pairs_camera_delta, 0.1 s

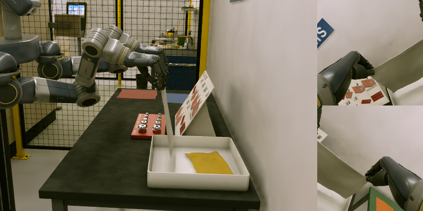R 5 -64 1046, 44 86 26, 90 -43 -10, 0, tips 13 40 125, 22 49 125, 4 52 126, -13 47 122, -27 49 109. L 15 -122 1252, 44 88 19, -89 40 22, 0, tips 15 -41 126, 20 -53 126, 3 -47 126, -13 -47 122, -28 -49 109. Base. Camera 554, 2 -96 -27

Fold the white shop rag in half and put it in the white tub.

R: position x=-1 y=-1 z=+0 thumb thumb_x=+4 thumb_y=+17 thumb_z=-6 index index_x=-2 index_y=-9 index_z=-4 middle middle_x=+1 middle_y=-6 middle_z=-3 ring ring_x=+0 ring_y=+0 ring_z=+0 little little_x=+0 little_y=+0 little_z=+0 | L: position x=-1 y=-1 z=+0 thumb thumb_x=+2 thumb_y=-20 thumb_z=-6 index index_x=-1 index_y=+14 index_z=-5 middle middle_x=+1 middle_y=+5 middle_z=-3 ring ring_x=+0 ring_y=+0 ring_z=+0 little little_x=+0 little_y=+0 little_z=+0 | base forward=+8 left=-2 turn_left=+0.0
